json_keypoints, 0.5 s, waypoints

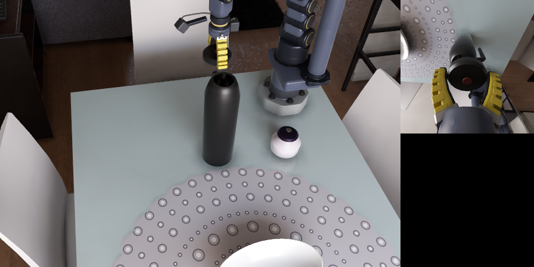R 301 193 378, 0 -1 -100, 1 -100 1, 66. Camera 558 1080 1075, -17 -66 -73, -98 21 3
{"arm": {"points": [301.5, 193.5, 498.1, 300.5, 235.5, 377.8, 301.3, 149.9, 378.4]}}

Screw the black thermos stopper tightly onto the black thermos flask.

{"arm": {"points": [281.8, 208.3, 498.7, 280.4, 244.5, 378.6, 281.6, 171.3, 378.8]}}
